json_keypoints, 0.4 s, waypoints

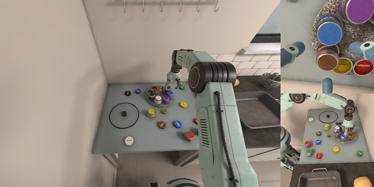R 645 -48 116, 2 0 -100, 37 93 0, 74, tips 0 -45 147, 39 23 147, -39 23 147. Base. Camera 51 207 692, 67 -2 -74, -3 -100 0
{"arm": {"points": [643.5, -47.8, 235.9, 628.0, -92.0, 115.8, 663.0, -4.4, 116.1], "thumb": [0.0, -45.3, 146.8], "index": [38.9, 22.7, 146.8], "middle": [-38.9, 23.0, 146.7]}, "base": [0.0, 0.0, 0.000]}

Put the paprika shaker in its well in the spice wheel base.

{"arm": {"points": [546.8, -61.7, 238.8, 530.7, -106.0, 118.7, 565.9, -18.2, 118.9], "thumb": [0.0, -45.7, 146.3], "index": [39.5, 23.1, 146.3], "middle": [-39.5, 23.4, 146.2]}, "base": [-0.2, 0.0, 0.000]}
